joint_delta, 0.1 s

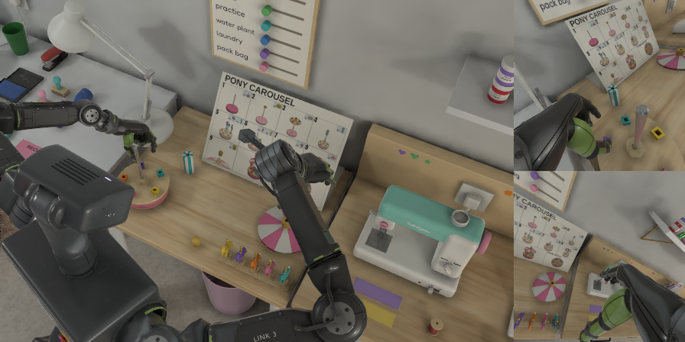R joints 109 38 -75 106 -103 98 -115, 483 -129 361, 0 0 -100, 100 0 0, 96, tips 15 -12 123, 21 106 124, 4 106 125, -13 107 122, -28 104 102. L joints 46 93 -70 103 110 -28 -1, 415 416 61, -2 -36 -93, -100 4 0, 28, tips 15 -17 125, 15 -77 125, 7 -44 74, -10 -40 66, -21 -39 59. Torso joints 356. Base. Camera -104 -564 1329, 45 43 -78, 72 -69 3

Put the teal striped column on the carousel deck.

R500501500501500500499500 L541398548405478393477501t500500500i500500500m500500500r500500500l500499499 B500500500
